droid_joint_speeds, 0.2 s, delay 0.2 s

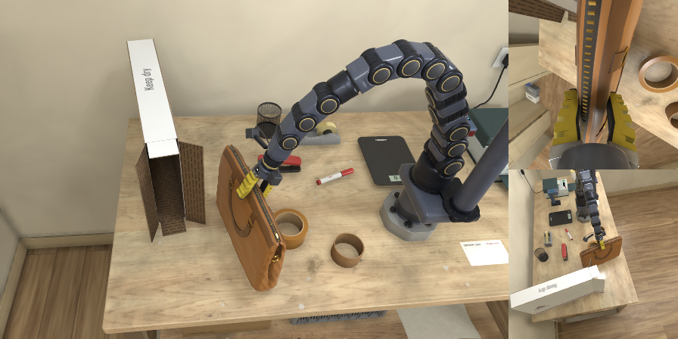R joints -5 10 0 24 7 10 73, 487 61 1119, 37 10 -93, -89 -26 -38, 37. Camera 604 670 1878, -12 -66 -74, -99 11 7

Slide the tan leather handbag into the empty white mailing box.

[-0.08, 0.15, -0.27, -0.24, 0.20, 0.16, 0.44, 0.69]
